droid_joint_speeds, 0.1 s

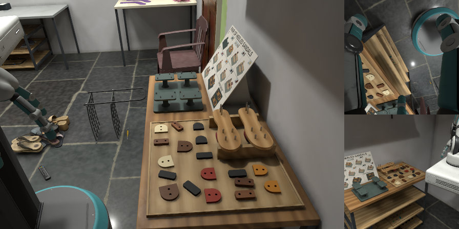R joints 65 20 120 0 40 -155, 244 -406 1112, 0 0 -100, 0 100 0, 158, tips 0 -90 147, 85 -28 147, 53 73 147, -53 73 147, -85 -28 147. Torso joints 864. Base. Camera 489 -914 1442, 17 81 -56, 97 -24 -4

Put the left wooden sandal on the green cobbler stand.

[-0.01, 0.01, -0.01, 0.00, 0.00, 0.01, 0.00, 0.000, 0.000, 0.000, 0.000, 0.000, 0.000, 0.000, 0.000, 0.000, 0.000, 0.000, 0.000, 0.000, 0.000, 0.000, 0.000, 0.146, -0.116, 0.00]
